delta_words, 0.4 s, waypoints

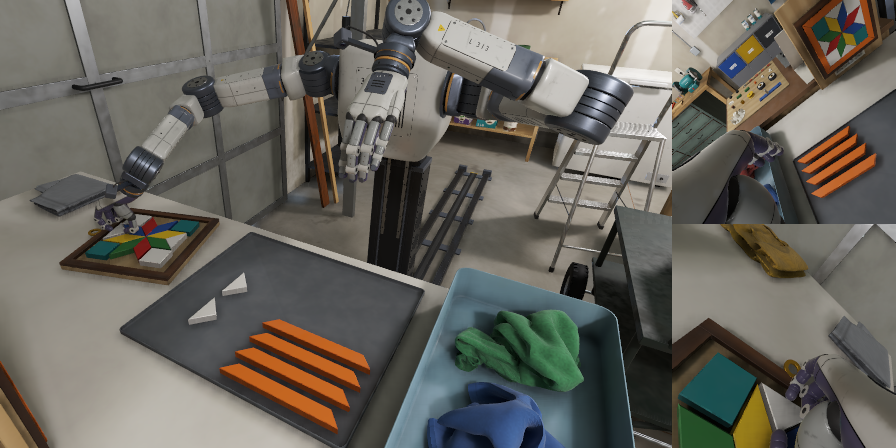R -556 582 891, 0 100 -3, -98 0 19, 21, tips 16 22 107, 17 70 108, 7 45 62, -10 43 56, -22 42 50. L 50 249 620, 0 100 0, 45 0 89, 96, tips 15 12 123, 21 -106 124, 4 -106 125, -13 -107 122, -28 -104 102. Base. Camera 608, 1 52 86, 100 -3 0

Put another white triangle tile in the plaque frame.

R right 3 down 1 near 1 close 15t499504498i501494497m500499501r500500500l500500500 L right 0 B500500500
